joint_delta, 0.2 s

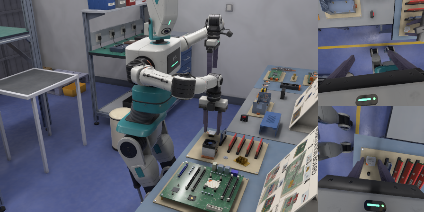R joints 94 34 -103 117 -92 79 -2, 378 -109 31, 1 0 -100, 100 -9 1, 52. L joints 114 45 -77 123 -59 105 -96, 308 163 258, 0 0 -100, 0 -100 0, 128. Torso joints 364. Base. Camera 643 -1477 756, -34 85 -40, 93 36 -2

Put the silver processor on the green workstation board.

R500499500499500500500460 B500500500
